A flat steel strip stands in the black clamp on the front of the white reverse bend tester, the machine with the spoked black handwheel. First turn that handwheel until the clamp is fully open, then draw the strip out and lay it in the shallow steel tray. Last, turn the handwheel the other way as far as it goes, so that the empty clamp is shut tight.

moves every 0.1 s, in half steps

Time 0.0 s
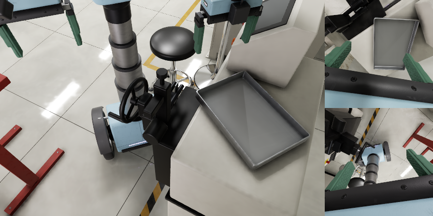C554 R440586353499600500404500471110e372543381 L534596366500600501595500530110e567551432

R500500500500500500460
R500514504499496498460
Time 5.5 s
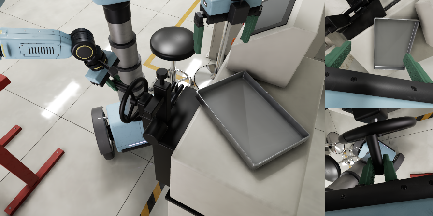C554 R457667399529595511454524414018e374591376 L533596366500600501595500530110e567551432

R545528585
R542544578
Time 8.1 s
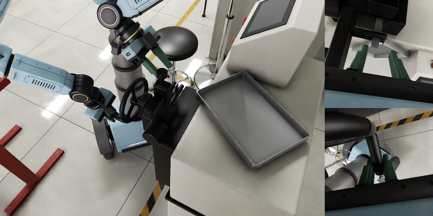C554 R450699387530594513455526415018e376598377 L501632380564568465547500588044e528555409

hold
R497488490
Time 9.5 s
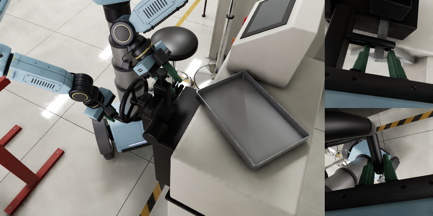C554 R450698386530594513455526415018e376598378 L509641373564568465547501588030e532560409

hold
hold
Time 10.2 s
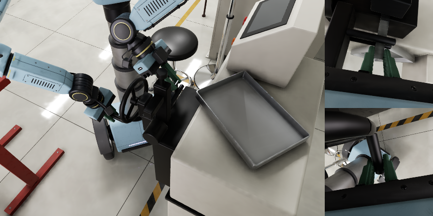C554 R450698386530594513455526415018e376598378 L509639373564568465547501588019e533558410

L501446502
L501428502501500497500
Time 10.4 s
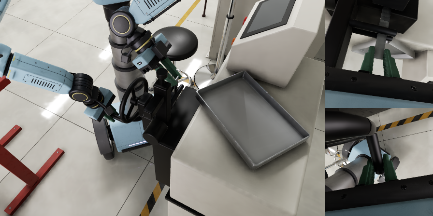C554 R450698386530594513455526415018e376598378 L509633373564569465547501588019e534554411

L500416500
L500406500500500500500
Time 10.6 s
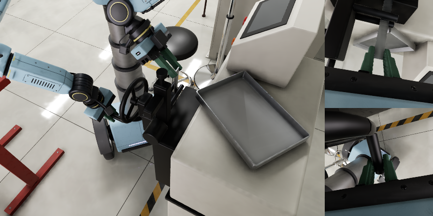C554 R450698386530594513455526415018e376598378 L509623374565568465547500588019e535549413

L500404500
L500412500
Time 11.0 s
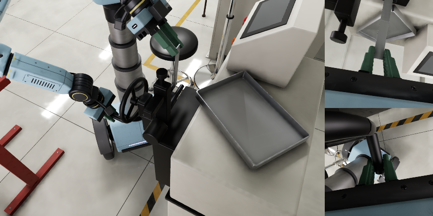C554 R450698386530594513455526415018e376598378 L509606374564569465547500588019e537537419

hold
hold
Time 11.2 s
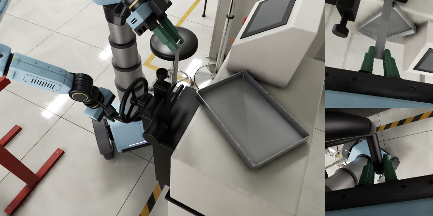C554 R450698386530594513455526415018e376598377 L509603374564568466547500588019e537535419

hold
L512498501495492504500
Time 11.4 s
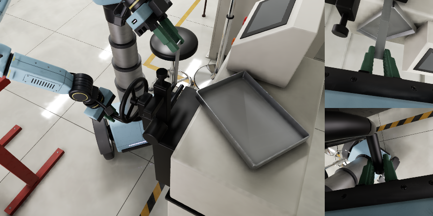C554 R450698386530594513455526415018e376598378 L509603374564568465547500588019e537535419

L526496503487484511500
L538498504479470521500
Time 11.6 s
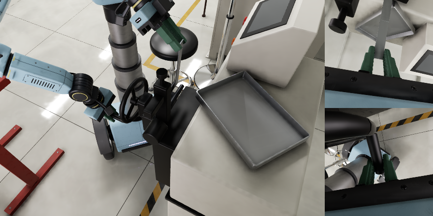C554 R450698386530594513455526415018e376598377 L512602374564569466542506591019e540535421

L544500503470456530500
L547502500467450534500
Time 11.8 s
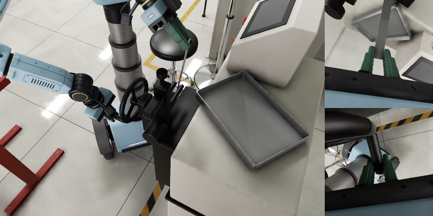C554 R450698386530594513455526415018e376598378 L517602374561573469525520595019e545536423

L546506498465450534500
L544512494465452534500
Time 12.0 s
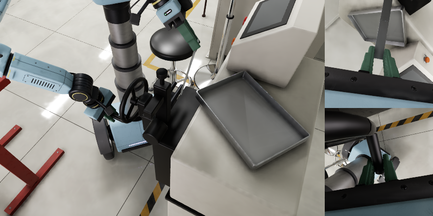C554 R450698386530594513455526415018e376598378 L520603374558576470508531595019e552538426

L541516493466452532500
L540520492466450532500
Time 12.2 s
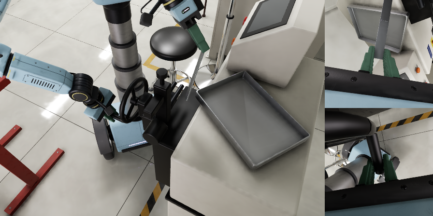C554 R450698386530594513455526415018e376598378 L526605373552580471480545587019e558541429

L538524491465450534500
L537528489465452534500e545528529
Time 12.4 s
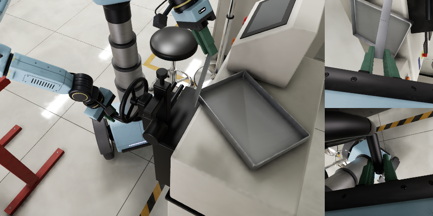C554 R450698386530594513455526415018e376598378 L531607372547583470458551575019e563544431

L534530488465452534500e540528527
L529532486465450534500e536532525
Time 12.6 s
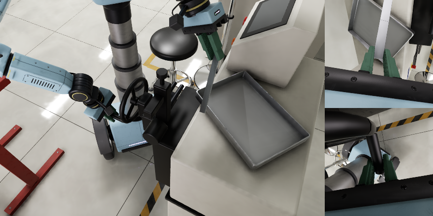C554 R450698386530594513455526415018e376598378 L535611371542585467438553558019e568547434

L526536485467450534500
L524540486466452532500
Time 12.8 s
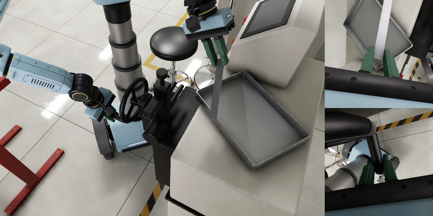C554 R450698386530594513455526415018e376598378 L537614369539585465426551543019e571551437

L523540487465452533500
L519540489464450535500
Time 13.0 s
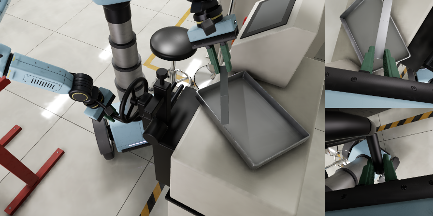C554 R450698386530594513455526415018e376598378 L540620367534585460411543516019e575556439

L516542488465450534500
L514544489465452534500
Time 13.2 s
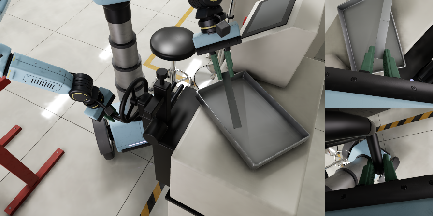C554 R450698386530594513455526415018e376598378 L542624366531584455405531493019e577561441

L513544489465452534500
L512544492468454531500e510540511
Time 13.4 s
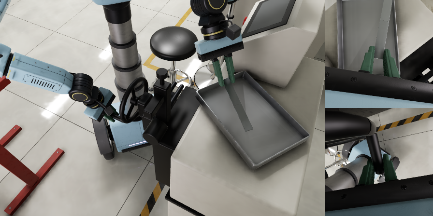C554 R450698386530594513455526415018e376598378 L543629365529582450405516472019e579567443

L509544491473462526500
L506546495485478514500
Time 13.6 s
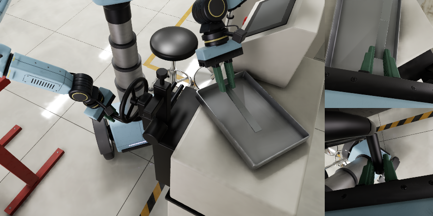C554 R450698386530594513455526415018e376598377 L544634364528579446410503457019e580571444

L507548497495492504500
L503546496
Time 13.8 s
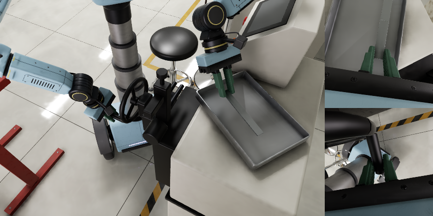C554 R450698386530594513455526415018e376598378 L545638364529579445411501454019e580575444

L502542499
L502536499
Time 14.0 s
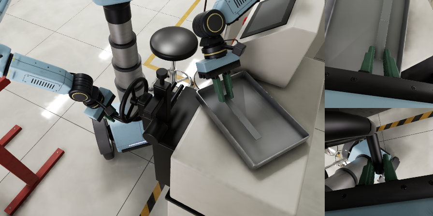C554 R450698386530594513455526415018e376598377 L545645363529579445411500454019e580577443

L500526500
L500512500
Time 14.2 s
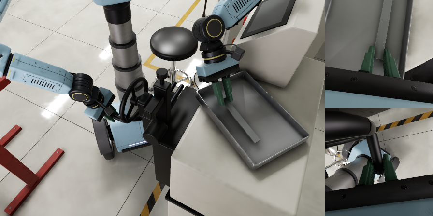C554 R450698386530594513455526415018e376598377 L545648363529579445411500454019e579579443

hold
L500500500
L500500500498500501500
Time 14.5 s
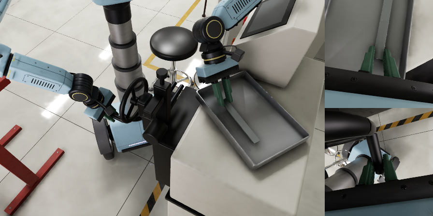C554 R450698386530594513455526415018e376598377 L545648363529579445411500454019e579579443

hold
hold
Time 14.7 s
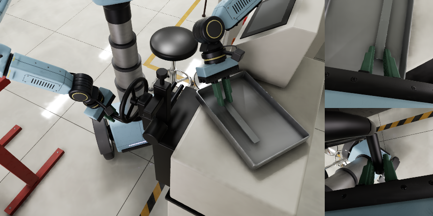C554 R450698386530594513455526415018e376598377 L545648363529578445411500454019e579579443

hold
L500504500
L500508500
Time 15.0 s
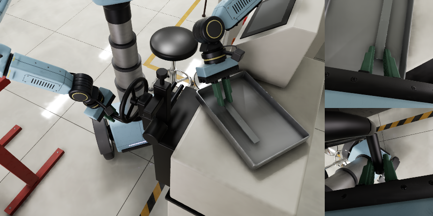C554 R450698386530594513455526415018e376598377 L545649363528578445411500454019e579579443

L500512500e498496496
L500512500e498496496
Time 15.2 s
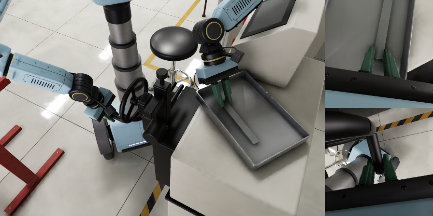C554 R450698386530594513455526415018e376598377 L545650364528578445411500454019e579579443

L500510500e496506495
L500512500
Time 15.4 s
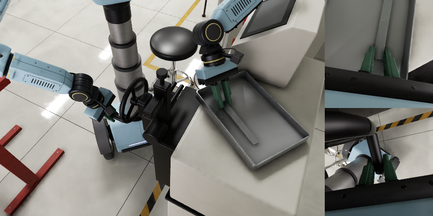C554 R450698386530594513455526415018e376598378 L545651363529578445411500454019e579580442

R500500500500500500500 L500500500
hold
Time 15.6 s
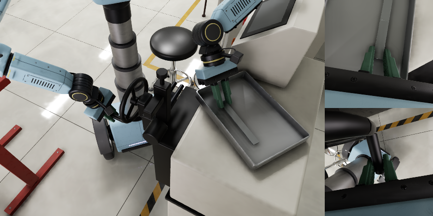C554 R450698386530594513455526415018e376598378 L545651363529578444411500454019e579580442

hold
hold
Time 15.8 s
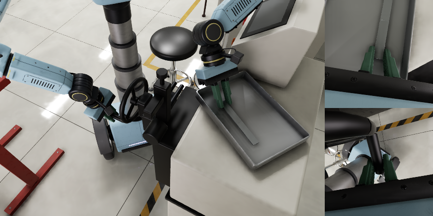C554 R450698386531594513455526415018e376598378 L545651363528578445411500454019e579580442

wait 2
L500500500500500500519
hold
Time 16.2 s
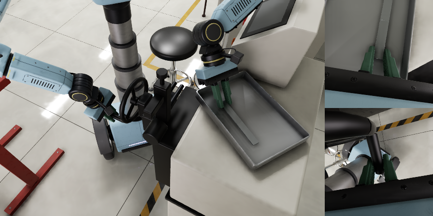C554 R450698386531594513455526415018e376598378 L545651363528578445411500454021e579580442

hold
hold
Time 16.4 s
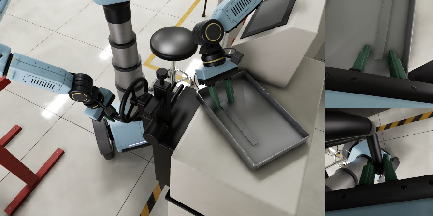C554 R450698386531594513455526415018e376598378 L545651363528578445411500454038e579580442

L500496500
L500486500
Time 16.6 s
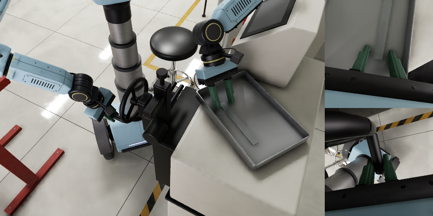C554 R450698386531594513455526415018e376598378 L545651363528578445411500454038e579580442

L500470500
L500450500
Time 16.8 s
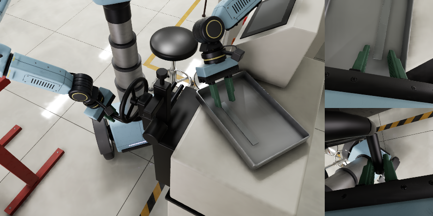C554 R450698386531594513455526415018e376598378 L545647363528578445411500454038e579578443

L500436500e508462507
L500426500
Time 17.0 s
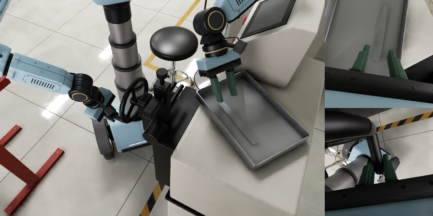C554 R450698386531594513455526415018e376598378 L545640363528578445411499454038e580574444

L501420502
L500418500
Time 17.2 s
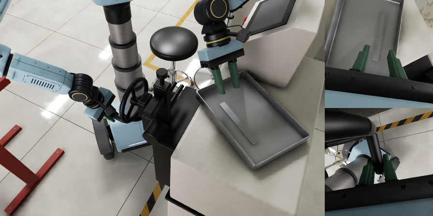C554 R450698386531594513455526415018e376598377 L545631363528578445411500454038e581570445

L500428500
L500444500e501466506
